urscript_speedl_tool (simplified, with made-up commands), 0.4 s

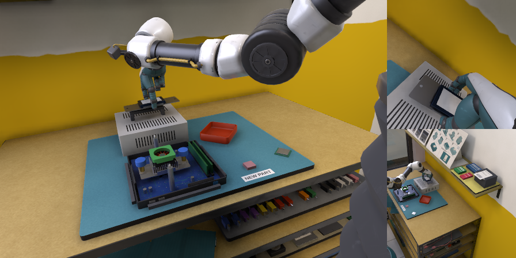R -148 229 717, 0 100 1, -35 -1 94, 54, tips 15 11 124, 23 80 126, 7 81 125, -10 43 56, -22 42 51. Base. Camera 356, -3 42 91, 100 7 0

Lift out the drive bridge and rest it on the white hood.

speedl(in_tool([-0.001, 0.001, 0.025, -0.02, 0.00, 0.02]), a=5)
rq_move(150)
set_thumb([0.000, 0.000, 0.000])
set_index([0.000, 0.000, 0.000])
set_middle([0.000, 0.000, 0.000])
set_ring([0.000, 0.000, 0.000])
set_little([0.000, 0.000, 0.000])
set_base([0.000, 0.000, 0.000])
